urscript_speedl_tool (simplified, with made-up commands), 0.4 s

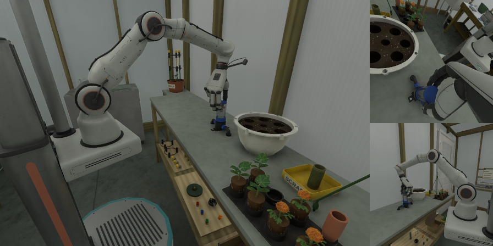R 204 301 923, 21 94 25, -59 33 -74, 50, tips 21 30 176, 34 100 178, 9 102 178, -14 60 80, -31 60 72. Base. Camera 455, -1 41 91, 100 2 0

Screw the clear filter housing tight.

speedl(in_tool([-0.005, -0.001, 0.002, -0.01, 0.61, 1.63]), a=5)
rq_move(189)
set_thumb([0.000, 0.000, 0.000])
set_index([0.000, 0.000, 0.000])
set_middle([0.000, 0.000, 0.000])
set_ring([0.000, 0.000, 0.000])
set_little([0.000, 0.000, 0.000])
set_base([0.000, 0.000, 0.000])
